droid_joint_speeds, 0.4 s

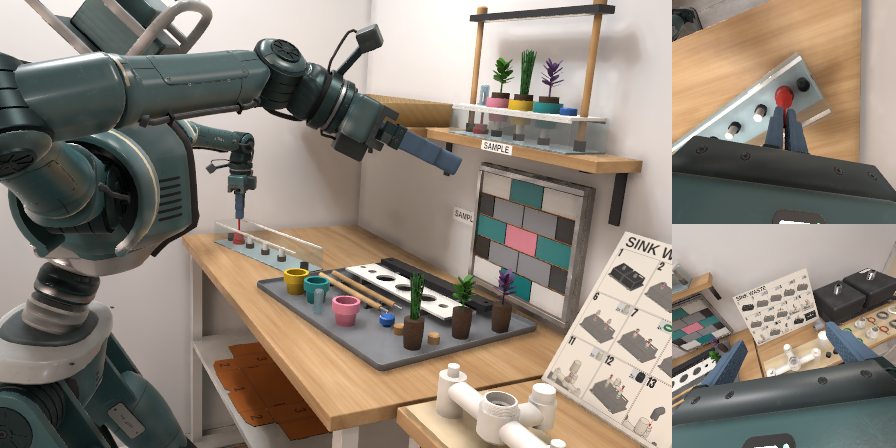R joints 2 112 25 128 -107 49 -123, 480 -304 424, 91 7 -40, 8 -100 0, 110. L joints 76 101 -92 51 -78 80 -60, 187 777 92, 0 0 -100, 17 99 0, 5. Torso joints 357. Base. Camera 300 -1046 517, 9 97 -24, 100 -8 5

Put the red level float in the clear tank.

[0.00, 0.00, 0.00, 0.00, 0.00, 0.00, 0.00, 0.00, -0.03, -0.03, -0.10, -0.03, 0.09, -0.09, -0.02, 1.00, 0.000, 0.000, 0.000, 0.000]
